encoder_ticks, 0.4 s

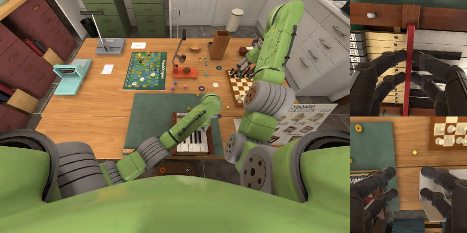R joints 20 31 79 3 119 148 -170, 580 -377 1103, 0 0 -100, 0 -100 0, 34, tips 18 -25 147, 18 25 147, -18 25 147, -18 -25 147. L joints -51 -6 65 48 49 -135 102, 368 -151 899, 2 0 -100, -100 -2 -2, 2, tips 18 9 146, 18 -9 147, -18 -10 146, -18 8 146. Torso joints 735. Base. Head 0 63. Camera 97 -2 1561, 45 0 -89, 0 -100 0
2272,2405,2945,2082,3407,3737,114,34,18,-25,147,18,25,147,-18,25,147,-18,-25,147,1466,1976,2788,2596,2607,515,3213,2,18,9,146,18,-9,147,-18,-10,146,-18,8,146,735,0,0,2048,2048,2766

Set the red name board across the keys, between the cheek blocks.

2272,2405,2945,2082,3407,3737,114,34,18,-25,147,18,25,147,-18,25,147,-18,-25,147,1483,2007,2769,2557,2635,516,3201,0,18,-8,137,18,14,135,-18,14,133,-18,-14,135,735,0,0,2048,2048,2764
